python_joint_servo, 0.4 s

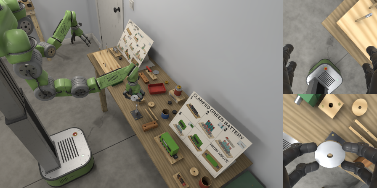R joints 10 7 57 42 44 -125 84, 587 -284 131, 9 -2 -100, 65 -76 7, 39, tips 19 -27 131, 18 27 131, -18 27 131, -18 -27 130. L joints 33 -16 68 70 125 142 -132, 451 435 187, 17 11 -98, 72 -70 5, 126, tips 18 74 147, 18 -74 147, -18 -74 147, -18 74 147. Torso joints 816. Base. Camera 176 -1041 1113, 35 58 -74, 88 -48 4
right.servo_j([0.170, 0.117, 1.003, 0.725, 0.770, -2.189, 1.463])
right.gripper.move(0.039)
right.move_thumb(0.019, -0.027, 0.131)
right.move_index(0.018, 0.027, 0.131)
right.move_middle(-0.018, 0.027, 0.131)
right.move_ring(-0.018, -0.027, 0.130)
left.servo_j([0.573, -0.283, 1.185, 1.222, 2.184, 2.470, -2.301])
left.gripper.move(0.126)
left.move_thumb(0.018, 0.074, 0.147)
left.move_index(0.018, -0.074, 0.147)
left.move_middle(-0.018, -0.074, 0.147)
left.move_ring(-0.018, 0.074, 0.147)
torso.move(0.816)
base.move(0.000, 0.000, 0.000)

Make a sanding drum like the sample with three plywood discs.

right.servo_j([0.245, 0.222, 0.964, 0.620, 0.799, -2.240, 1.668])
right.gripper.move(0.024)
right.move_thumb(0.019, -0.018, 0.127)
right.move_index(0.018, 0.015, 0.126)
right.move_middle(-0.018, 0.016, 0.126)
right.move_ring(-0.018, -0.017, 0.126)
left.servo_j([0.574, -0.283, 1.181, 1.223, 2.187, 2.466, -2.298])
torso.move(0.818)
